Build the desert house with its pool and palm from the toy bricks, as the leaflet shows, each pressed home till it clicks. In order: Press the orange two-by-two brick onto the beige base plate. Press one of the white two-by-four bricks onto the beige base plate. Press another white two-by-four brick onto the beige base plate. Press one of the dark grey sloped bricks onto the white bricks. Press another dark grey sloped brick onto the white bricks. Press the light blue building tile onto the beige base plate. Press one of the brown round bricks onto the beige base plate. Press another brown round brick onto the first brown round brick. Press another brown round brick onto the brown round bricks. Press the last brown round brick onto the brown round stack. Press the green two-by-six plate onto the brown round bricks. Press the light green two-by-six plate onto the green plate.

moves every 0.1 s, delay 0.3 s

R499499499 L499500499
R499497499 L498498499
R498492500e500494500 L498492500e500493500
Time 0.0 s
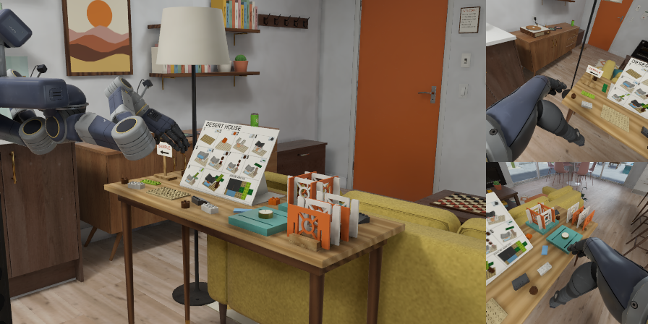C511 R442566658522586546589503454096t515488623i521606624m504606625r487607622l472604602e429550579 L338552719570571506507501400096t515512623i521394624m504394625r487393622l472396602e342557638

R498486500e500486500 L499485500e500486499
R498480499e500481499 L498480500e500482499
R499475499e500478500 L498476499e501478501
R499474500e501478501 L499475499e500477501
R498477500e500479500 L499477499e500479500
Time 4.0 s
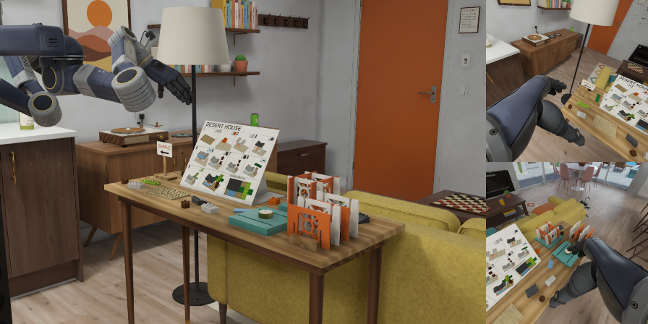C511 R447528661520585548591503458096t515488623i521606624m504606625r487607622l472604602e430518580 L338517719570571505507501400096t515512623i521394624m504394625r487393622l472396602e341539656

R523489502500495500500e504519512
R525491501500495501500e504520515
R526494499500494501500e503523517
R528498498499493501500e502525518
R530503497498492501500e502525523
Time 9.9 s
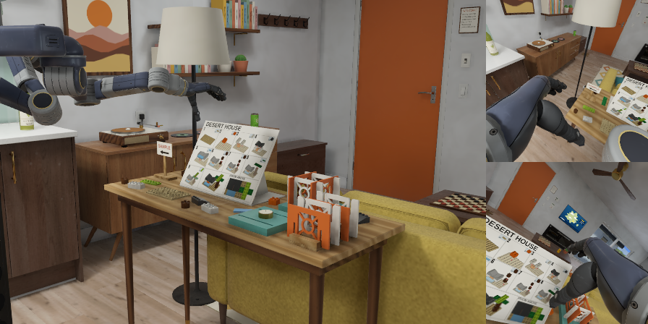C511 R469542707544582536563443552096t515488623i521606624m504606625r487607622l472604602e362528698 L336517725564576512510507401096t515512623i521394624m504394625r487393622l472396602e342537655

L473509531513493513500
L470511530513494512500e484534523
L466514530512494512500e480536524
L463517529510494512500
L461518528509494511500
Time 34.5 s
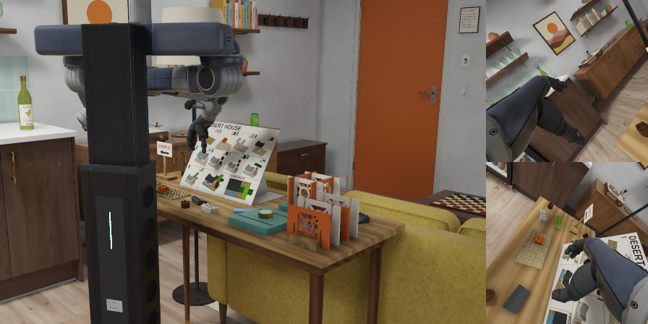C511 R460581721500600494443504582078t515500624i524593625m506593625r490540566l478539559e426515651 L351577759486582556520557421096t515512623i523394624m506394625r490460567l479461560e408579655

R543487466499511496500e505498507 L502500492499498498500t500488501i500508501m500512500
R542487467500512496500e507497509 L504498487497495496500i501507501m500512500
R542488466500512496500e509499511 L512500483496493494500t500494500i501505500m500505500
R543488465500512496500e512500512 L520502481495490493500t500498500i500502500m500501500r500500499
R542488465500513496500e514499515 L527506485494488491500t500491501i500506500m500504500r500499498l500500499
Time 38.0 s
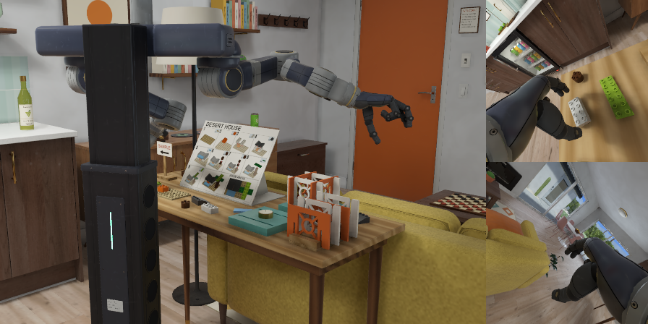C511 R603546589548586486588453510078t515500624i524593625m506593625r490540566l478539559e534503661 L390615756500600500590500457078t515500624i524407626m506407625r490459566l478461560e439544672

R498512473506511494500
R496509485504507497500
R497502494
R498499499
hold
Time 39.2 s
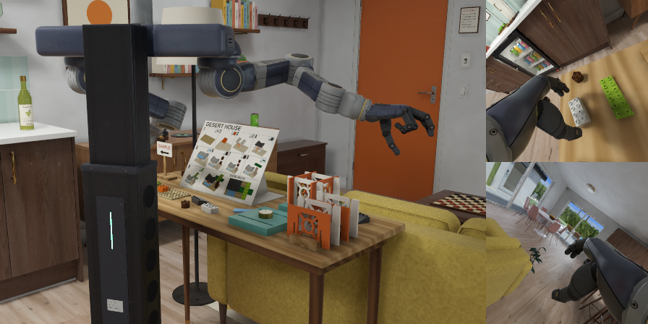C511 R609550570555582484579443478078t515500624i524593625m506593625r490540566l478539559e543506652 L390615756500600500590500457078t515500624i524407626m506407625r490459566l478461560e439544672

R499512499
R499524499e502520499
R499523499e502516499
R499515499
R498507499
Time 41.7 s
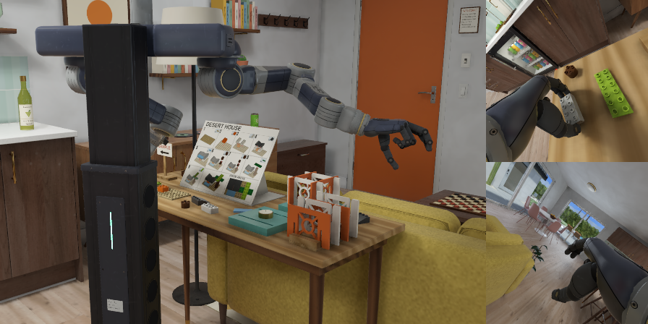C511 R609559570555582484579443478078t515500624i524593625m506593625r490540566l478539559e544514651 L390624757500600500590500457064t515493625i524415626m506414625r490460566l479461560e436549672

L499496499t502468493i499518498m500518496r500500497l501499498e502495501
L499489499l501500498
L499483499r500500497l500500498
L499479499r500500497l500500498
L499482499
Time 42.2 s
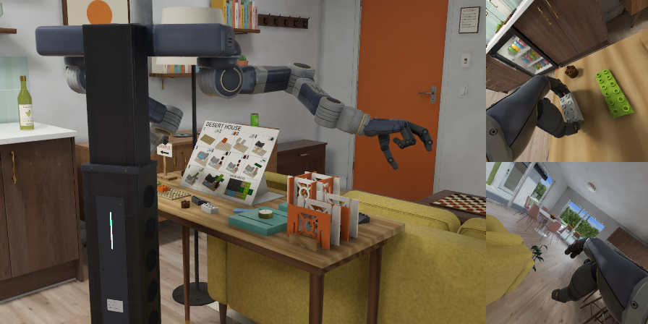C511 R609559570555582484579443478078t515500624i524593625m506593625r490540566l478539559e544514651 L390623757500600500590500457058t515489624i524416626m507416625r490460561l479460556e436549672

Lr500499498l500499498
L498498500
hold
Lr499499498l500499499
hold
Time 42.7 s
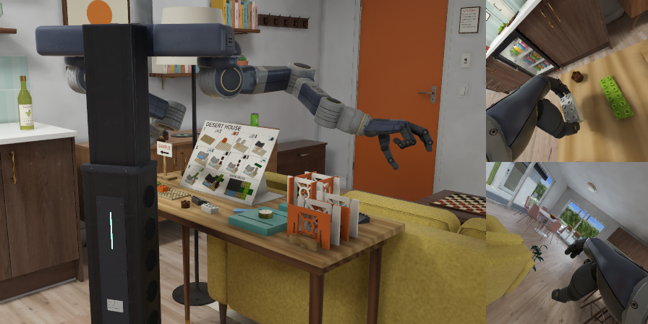C511 R609559570555582484579443478078t515500624i524593625m506593625r490540566l478539559e544514651 L390616756500600500590500457058t515489624i524416625m507416625r490459558l479460553e439545672

L500500499500501500500
L501500498501504500500t503468494r500498499l500499499
L502499497502507500500
L504498496503510500500e508497490
L506499496503513500500
L508498496504516500500
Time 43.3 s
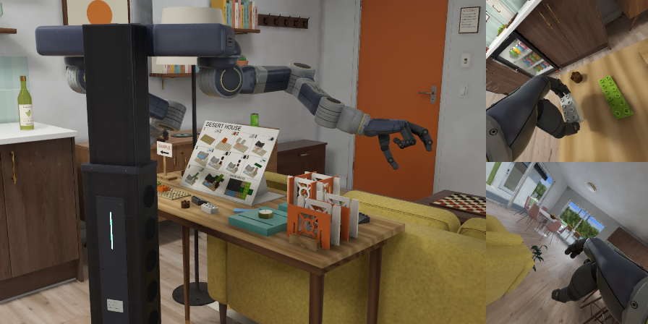C511 R609559570555582484579443478078t515500624i524593625m506593625r490540566l478539559e544514651 L391616757500600501589500454058t515489624i524416625m507416625r490458556l478458551e439545671

L508498495504517500500
L508497495504517500500
L507497495504517501500e508492492
L507497495504518501500
L507498495503518501500
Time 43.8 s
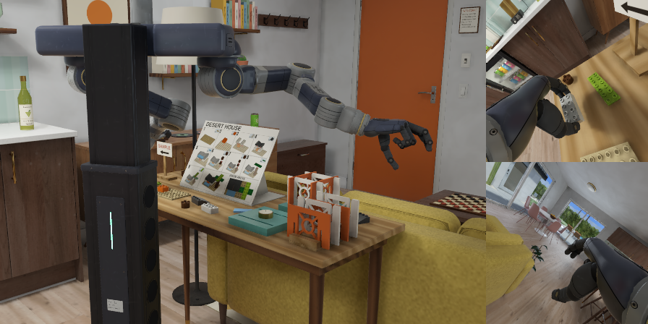C511 R609559570555582484579443478078t515500624i524593625m506593625r490540566l478539559e544514651 L395615755501600507574504433058t516489624i524417625m507417625r490457556l478458551e444543665

L507498495503517502500
L507498495503518502500
L508497496502518501500
L508497496502518501500
L509498496502518502500
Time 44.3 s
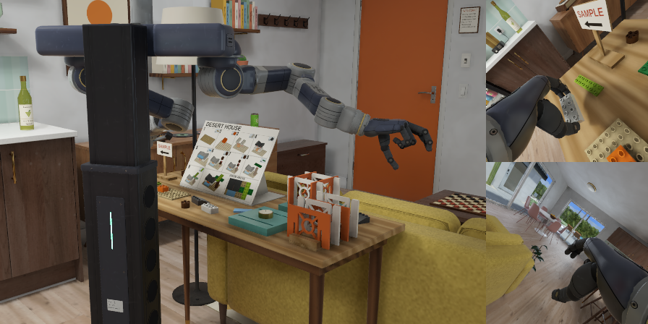C511 R609559570555582484579443478078t515500624i524593625m506593625r490540566l478539559e544514651 L399614753502599513549510413058t516489624i524417625m507417625r490457556l478458551e447545658

L509498496501518502500e486522489
L508498496500518501500
L508499496500518501500
L508499495499518502500
L508499495499517502500
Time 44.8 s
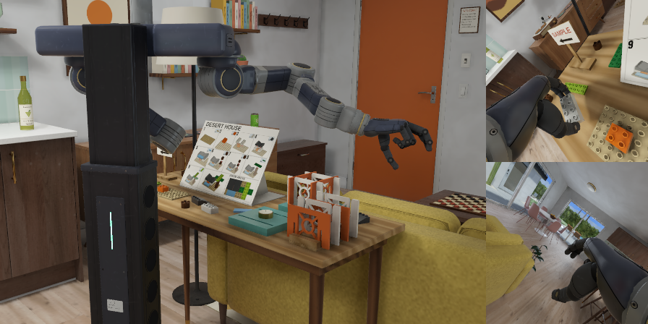C511 R609559570555582484579443478078t515500624i524593625m506593625r490540566l478539559e544514651 L405613751502599515516515402058t516489624i524417625m507417625r490457556l478458551e440560649

L508499496499517502500
L508499496498518502500e491506507
L508500497497518502500
L508501497497517501500
L507502496497517501500
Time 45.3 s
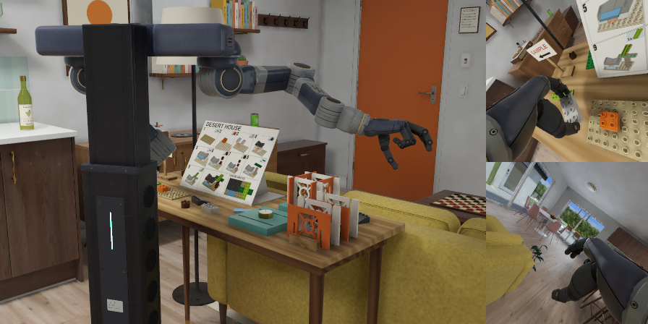C511 R609559570555582484579443478078t515500624i524593625m506593625r490540566l478539559e544514651 L410612749503599513482513402058t516489624i524417625m507417625r490457556l478458551e431568647

L507502496497517502500
L506504497497517502500
L505507498496517501500
L503508499496514500500
L501509499498511500500
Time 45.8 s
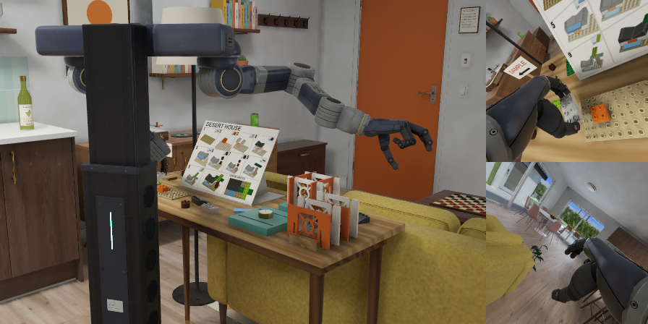C511 R609559570555582484579443478078t515500624i524593625m506593625r490540566l478539559e544514651 L415613747502600506451507413058t516489624i524417625m507417625r490457556l478458551e427571652

L500511499499506500500e498499506
L499511499
L499506500
hold
hold
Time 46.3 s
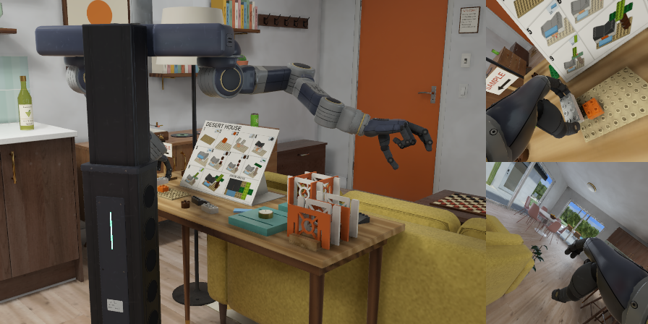C511 R609559570555582484579443478078t515500624i524593625m506593625r490540566l478539559e544514651 L416618746502600500432501427058t516489624i524417625m507417625r490457556l478458551e423571658

hold
L501500498500500501500
L503502496
L503503497
L501503498500500500500
L500502498
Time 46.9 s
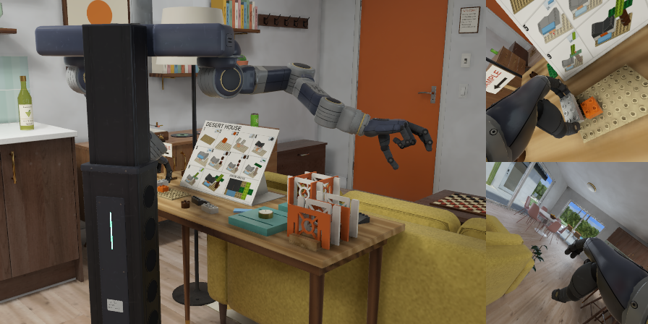C511 R609559570555582484579443478078t515500624i524593625m506593625r490540566l478539559e544514651 L417620746501600500432501427058t516489624i524417625m507417625r490457556l478458551e423571658

L500502499
L499502499
L499502499
L499505499
L499508499
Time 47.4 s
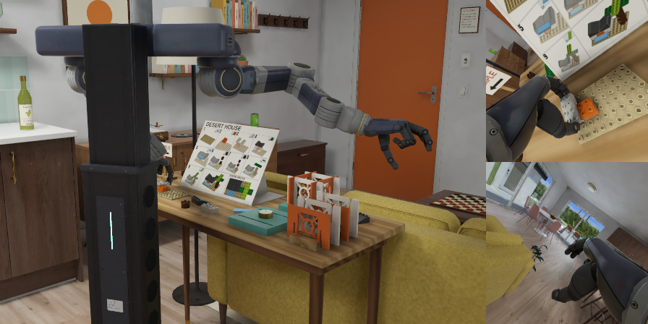C511 R609559570555582484579443478078t515500624i524593625m506593625r490540566l478539559e544514651 L418622745500600500432500427058t516489624i524417625m507417625r490457556l478458551e423571657

L499511499t503466493i499516498m499516497
L499515499
L498518499t502466493
L498518499
L498519499
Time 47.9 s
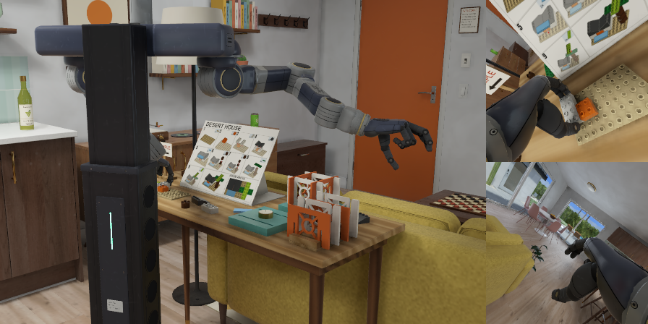C511 R609559569555582485579443478078t515500624i524593625m506593625r490540566l478539559e544514651 L418623745501600501432501427058t516490624i524417625m507417625r490457556l478458551e423572657

hold
L498512498
L498505498
L498504498
hold
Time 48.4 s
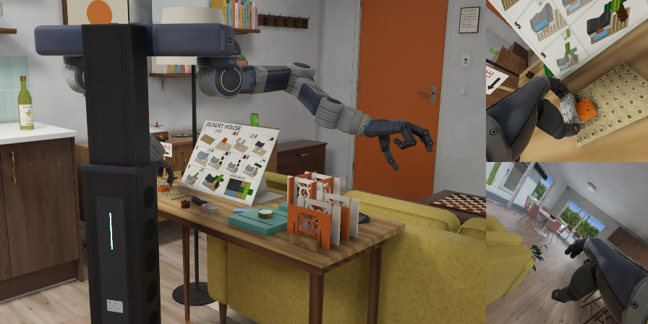C511 R609559569555582485579443478078t515500624i524593625m506593625r490540566l478539559e543514652 L418623746500600501432501426058t515491624i524419625m506418624r490457556l478458551e422572657

hold
L498503498t501474496i499511499m500511498e502498501
L498501499t500491500i500504500m500504500
Lt500501500i500499500m500499500
Lt500502500i500498500m500498500
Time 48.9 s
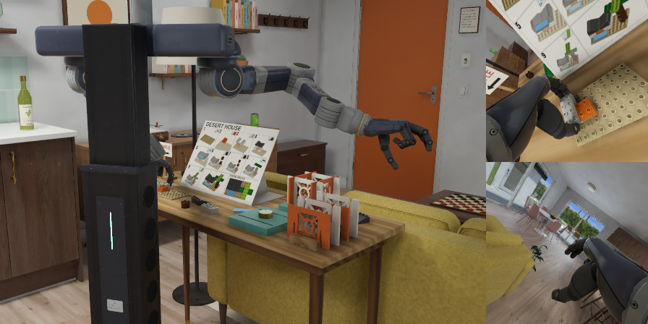C511 R609559569555582484579443478078t515500624i524593625m506593625r490540566l478539559e543514652 L418623745501600501432501427058t515491624i524418625m506418625r490457556l478458551e422572656

L498500498t500503500i500497500m500497500
Lt500504500i500496500m500497500
Lt500506500i500493500m500493500r500502504l500502503
L499498499t500504500i500495500m500495500l501503505
L499491499t500501500r500502507l501502506
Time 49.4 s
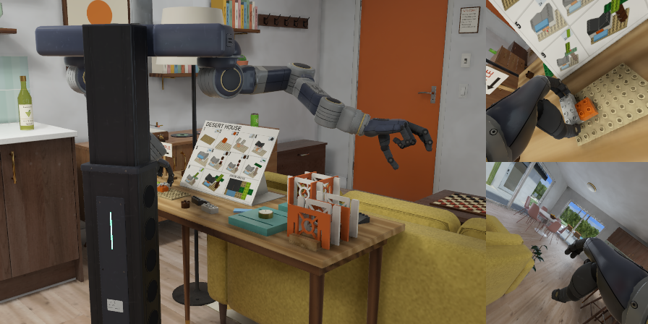C511 R609559570555582484579443478078t515500624i524593625m506593625r490540566l478539559e544514651 L418623745500600500432501427063t515493624i524415625m506415625r490457556l478458551e423572657

L500484498500501500500r500500504
L501483493503506499500r500500502l500500504
L504485486506511498500t500502500i499497500m500497500r500500502l500500502
L508488479507514498500r500500502l500500502
L512491476507515498500r500500502e495509479
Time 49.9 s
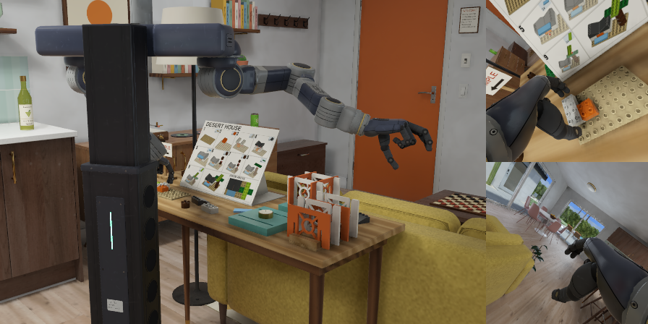C511 R609559570555582484579443478078t515500624i524593625m506593625r490540566l478539559e544514651 L418620745500600500431500427074t515498624i524409625m506410625r490459562l479460557e424571657

L515494476508516498500r500500502e494509478
L516495477508516498500e492509479
L516496476507516499500r500501501
L517497476506516499500
L517498476505517499500
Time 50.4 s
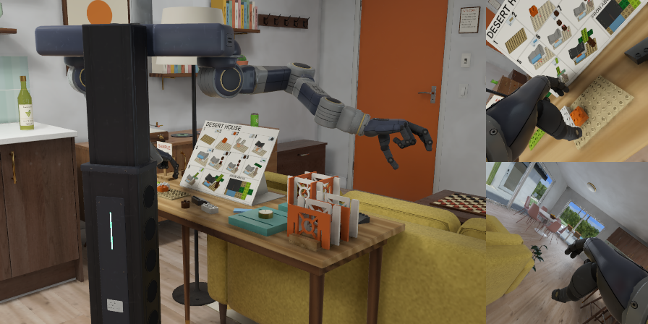C511 R609559570555582484579443478078t515500624i524593625m506593625r490540566l478539559e544514651 L424613735505599513415511448078t515500624i523407625m506407625r490459565l478461559e421576646

L517498476505517499500
L519498475505517499500e489505486
L519498475504517499500e491504488
L519499475503517500500e492503491
L519500475503518501500e493503493
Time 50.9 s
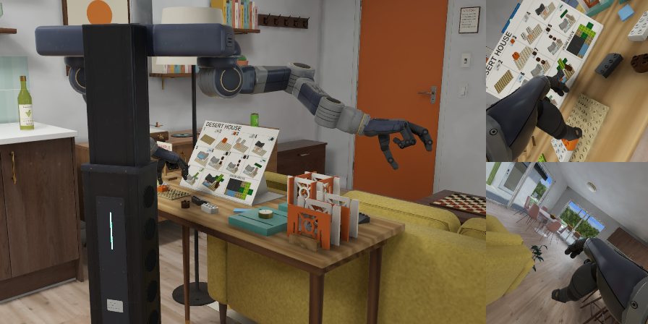C511 R609559570555582484579443478078t515500624i524593625m506593625r490540566l478539559e544514651 L434612723512597523404517478079t515500624i523406625m506407625r490460566l478461559e414581636

L519500475502518502500
L520499475501517502500
L520499476500517503500
L519500476499518504500
L518501476498517504500
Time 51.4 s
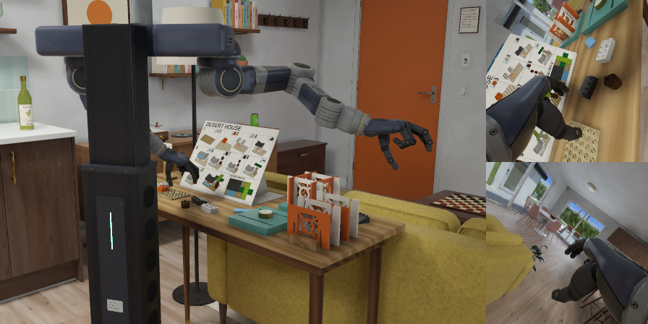C511 R609559570555582484579443478078t515500624i524593625m506593625r490540566l478539559e544514652 L445611709519595524402516512079t515500624i523406625m506407625r490460566l478461559e409583630

L519501476498517504500
L519501477497517505500e515494504
L518501477497516506500e517493504
L518501477497516506500
L517502477497516507500
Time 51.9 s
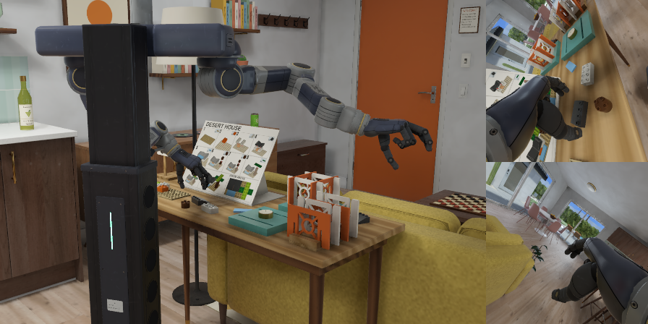C511 R609559570555582484579443478078t515500624i524593625m506593625r490540566l478539559e543514652 L457612696518597516410510543079t515500624i523406625m506407625r490460566l478461559e410582631

L516503478496516507500
L515504478496515507500
L512504480497513506500
L509503482497511505500
L506503487498509504500
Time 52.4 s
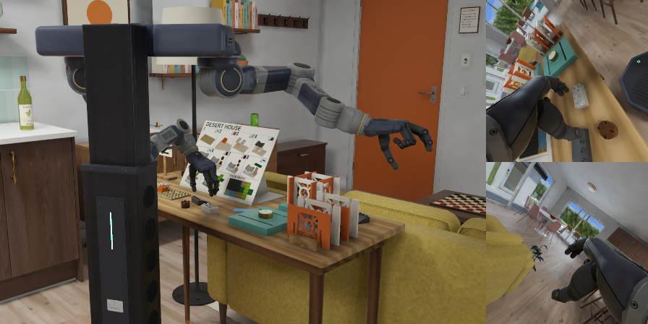C511 R609559570555582484579443478078t515500624i524593625m506593625r490540566l478539559e543514652 L466613683509599506427503568079t515500624i523406625m506407625r490460566l478461559e418579633

L504502491499506502500
hold
L499500498
L499500499500500500500
hold
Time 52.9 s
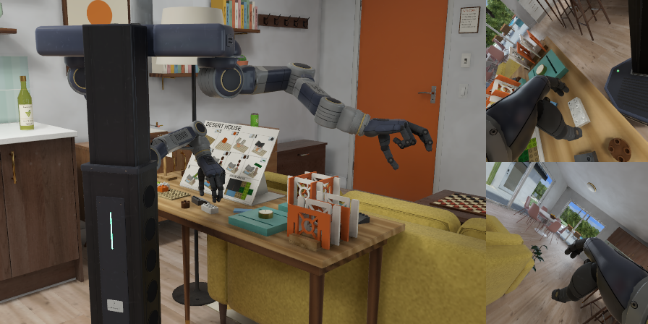C511 R609559570555582484579443478078t515500624i524593625m506593625r490540566l478539559e543514652 L471615675500600500441500581079t515500624i523406625m506407625r490460566l478461559e422577635

L499501500
L499507501
L499514502500500501500
L499517501
L499516500t500496500i500504500m500503500e500499500
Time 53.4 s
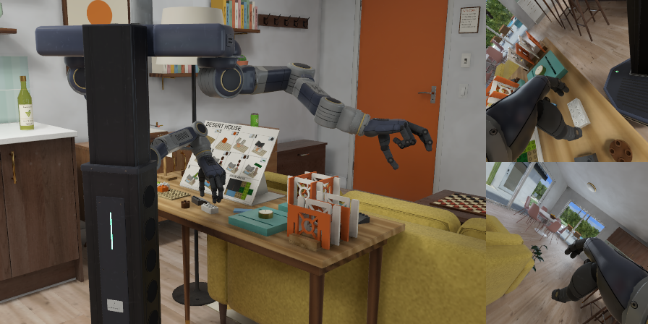C511 R609559570555582484579443478078t515500624i524593625m506593625r490540566l478539559e543514652 L471616675500600500442500581079t515500624i523406625m506407625r490460566l478461559e422577635

L499512499t500494501
L500507499t500497500
hold
hold
Lt500496500i500505500m500504500
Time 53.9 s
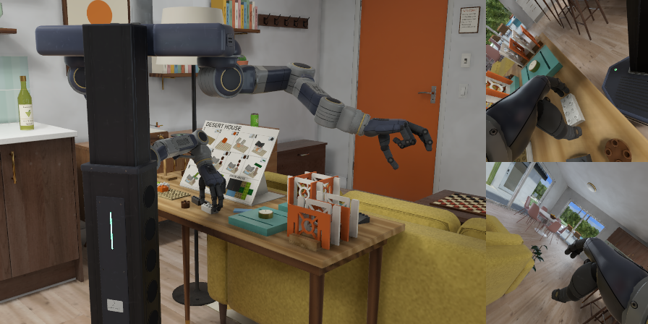C511 R609559570555582484579443478078t515500624i524593625m506593625r490540566l478539559e543514652 L472624675499600500442499581073t515497624i523409625m506409625r490460566l478461559e421577635

Lt500494500i500506500m500505500
Li500506500m500505500
Lt500495500i500505500m500505500
Lt499500500i500501500m500505500
Lm500500501
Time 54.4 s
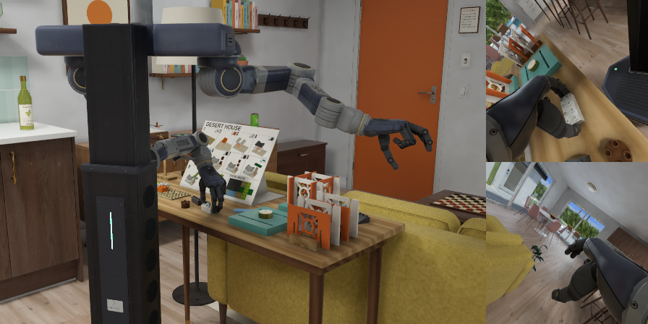C511 R609559570555582484579443478078t515500624i524593625m506593625r490540566l478539559e543514652 L472624675499600500442499581063t515492624i523415625m506413625r490460566l478461559e421577635

Lt500487500i500506500m500504500r500500499l501500499
Lt502474497i499512499m500510498r500500497l501500497
L499499499t503466494i499516499m500515497
L499493499r500500497
L499486499t503467493i499519498m499517496r500500497l500500498
L499480500l500500498
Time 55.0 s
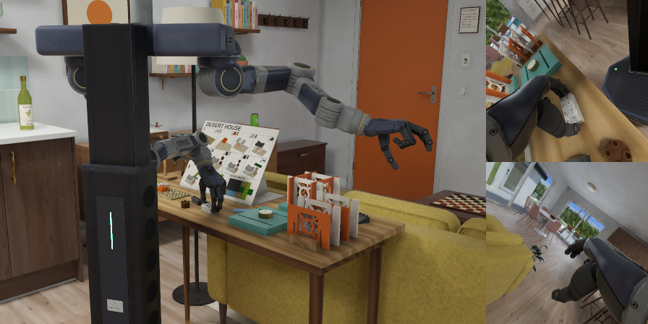C511 R609559570555582484579443478078t515500624i524593625m506593625r490540566l478539559e543514652 L472624675499600500442499581059t515490625i523416625m506416625r490460565l479460558e421577635

L499480499r500500497l501499498
L499487499r500500497l501499498
hold
L499499500499500500500r500499498l500500498
hold
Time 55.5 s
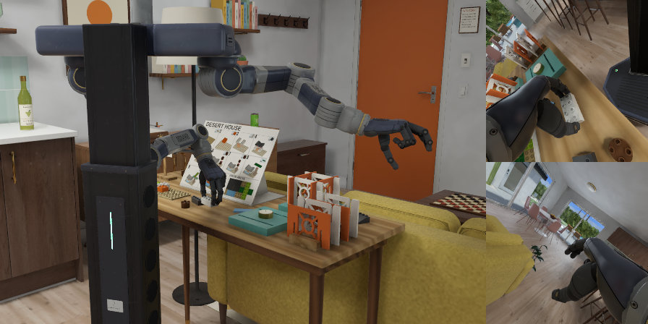C511 R609559570555582484579443478078t515500624i524593625m506593625r490540566l478539559e543514652 L472617675499600500442499581058t515489625i524417626m506416625r490460560l479460555e422576635

hold
L498497503501497499500r499499499l500499499
L498495508502493497500
L497493513502489496500
L495492518502486495500r500499499
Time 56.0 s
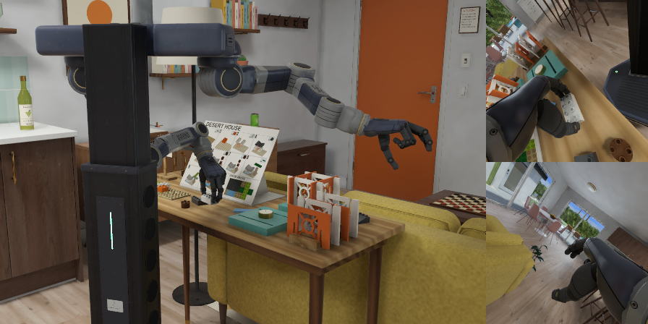C511 R609559570555582484579443478078t515500624i524593625m506593625r490540566l478539559e543514652 L472616675499600499442500581058t515489625i524417626m506416625r490459558l479460552e423576635

L492492521502484494500e499501498
L490493521502483494500
L488494521502482494500
L487495522502482495500
L485496521502482495500
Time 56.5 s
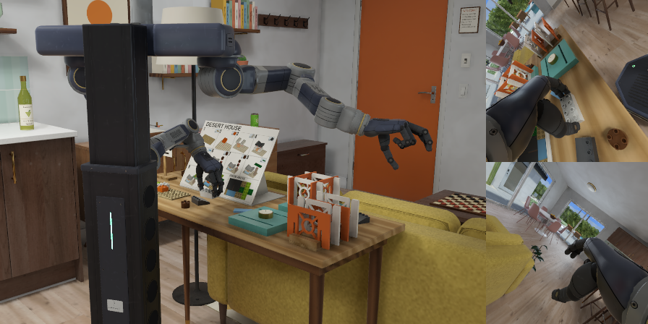C511 R609559570555582484579443478078t515500624i524593625m506593625r490540566l478539559e543514652 L470612684507600503426503567058t515489625i524417626m506416625r490458556l478459551e421577635

L485496521502482495500
L484497521501482496500e497502497
L483497521500482497500e499501497
L483498520500482497500e498501498
L482498521500482497500e498501498
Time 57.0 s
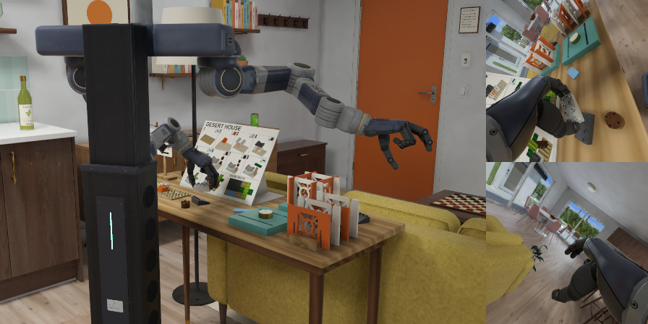C511 R609559570555582484579443478078t515500624i524593625m506593625r490540566l478539559e544514652 L464610695514599510409509541058t515489625i524417626m506416625r490458556l478459551e417579633

L482499520499482498500
L481499520498482499500
L481500520497481499500
L482500520497481500500
L482501520497482500500e509495505
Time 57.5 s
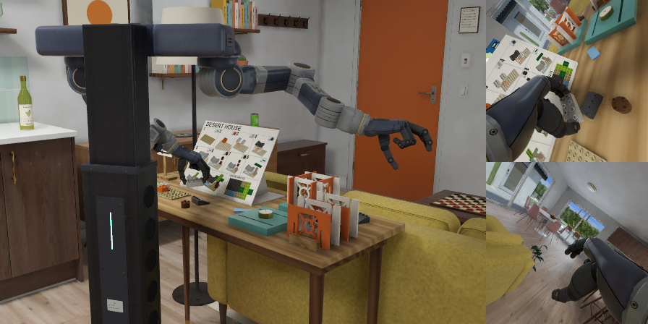C511 R609559570555582484579443478078t515500624i524593625m506593625r490540566l478539559e544514652 L456609707515598514401514508058t515489625i524417626m506416625r490458556l478459551e416580632

L481501520496482501500e511494507
L481502519495482501500e511494508
L482502519495483501500
L482503519495483502500
L482504518494482503500
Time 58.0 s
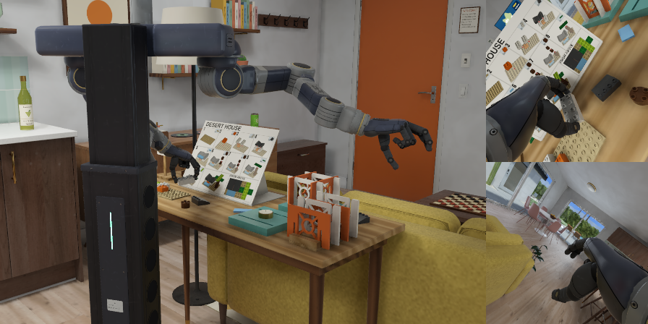C511 R609559570555582484579443478078t515500624i524593625m506593625r490540566l478539559e544514651 L445610719510599512406514469058t515489625i524417626m506416625r490458556l478459551e420578634

L482506517494482502500
L483508516495483502500
L487511512495486502500
L492514507496490502500e506495505
L496514503498494501500
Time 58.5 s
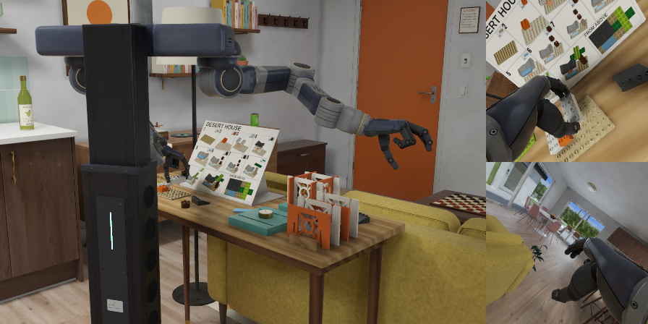C511 R609559570555582484579443478078t515500624i524593625m506593625r490540566l478539559e544514651 L435612729505600503421505439058t515489625i524417626m506416625r490458556l478459551e425575641

L498512500
L498507499
hold
hold
hold
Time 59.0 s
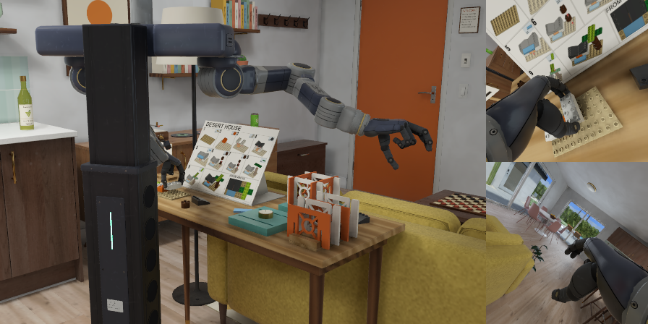C511 R609559570555582484579443478078t515500624i524593625m506593625r490540566l478539559e544514651 L431619733502600497433499426058t515489625i524417626m506416625r490458556l478459551e426573643

L497500501
L495502503501500501500
L496503503
L497503501
L498502500
hold
